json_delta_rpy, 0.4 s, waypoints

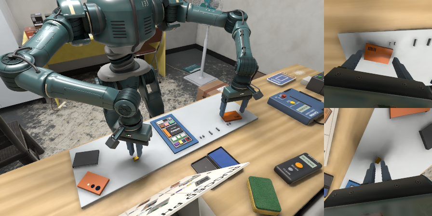R 489 -180 47, -1 0 -100, -71 -70 0, 17. L 500 271 44, 0 0 -100, -27 -96 0, 88. Base. Camera 869 -296 533, -68 40 -61, 51 86 -1

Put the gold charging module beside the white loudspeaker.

{"right": {"position": {"x": 1.8, "y": -3.6, "z": -2.6}, "rotation": {"roll": -0.2, "pitch": -0.3, "yaw": -40.0}}, "left": {"position": {"x": 0.0, "y": 0.1, "z": -0.1}}}
